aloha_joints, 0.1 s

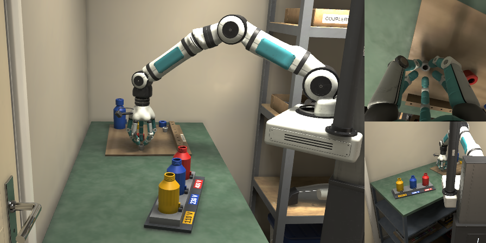R joints -14 56 70 0 53 99, 705 166 53, 0 0 -100, 9 -100 0, 34, tips 0 -25 147, 24 -8 147, 15 20 147, -15 20 147, -24 -8 147. Torso joints 728. Base. Camera -265 1391 581, 51 -81 -27, -84 -55 4
[-0.250, 0.986, 1.229, 0.000, 0.922, 1.731, 0.21, 0.000, -0.025, 0.147, 0.024, -0.008, 0.147, 0.015, 0.020, 0.147, -0.015, 0.020, 0.147, -0.024, -0.008, 0.147, 0.728, 0.000, 0.000, 0.000]

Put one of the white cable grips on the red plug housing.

[-0.250, 0.989, 1.223, 0.001, 0.927, 1.731, 0.21, 0.000, -0.025, 0.147, 0.023, -0.007, 0.146, 0.015, 0.020, 0.147, -0.014, 0.021, 0.146, -0.024, -0.008, 0.147, 0.728, 0.000, 0.000, 0.000]
